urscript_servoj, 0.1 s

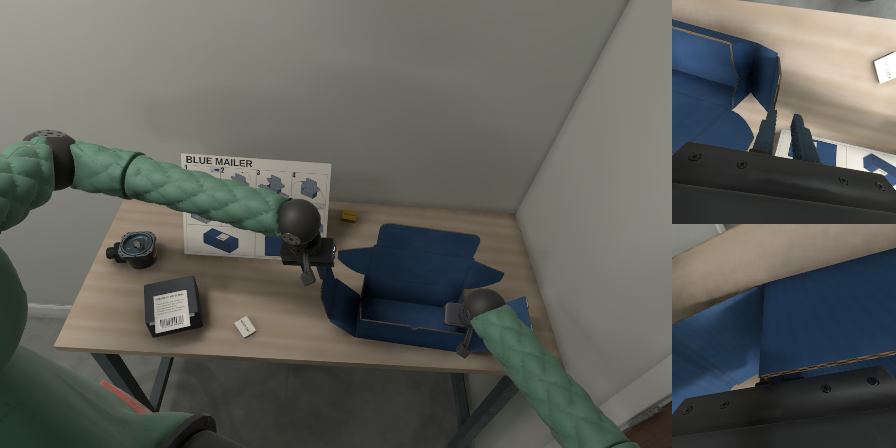R joints 33 58 -59 99 49 -54 28, 737 -411 879, 36 8 -93, -23 97 0, 3. L joints 64 28 -89 113 54 -79 100, 637 -57 1025, 18 -13 -97, -22 96 -17, 20. Torso joints 933. Base. Camera 65 -262 1882, 64 19 -75, 35 -93 7
servoj([0.5680, 1.0167, -1.0342, 1.7232, 0.8477, -0.9511, 0.4941]) # right
rq_move(249) # right
servoj([1.1134, 0.4942, -1.5598, 1.9705, 0.9417, -1.3861, 1.7410]) # left
rq_move(208) # left
set_torso([0.933])
set_base([0.000, 0.000, 0.0000])

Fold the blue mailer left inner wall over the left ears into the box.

servoj([0.5526, 1.0150, -1.0333, 1.7176, 0.8237, -0.9173, 0.5056]) # right
rq_move(251) # right
servoj([1.1019, 0.5246, -1.5658, 1.9863, 0.9311, -1.3749, 1.7328]) # left
set_base([0.000, 0.000, 0.0002])
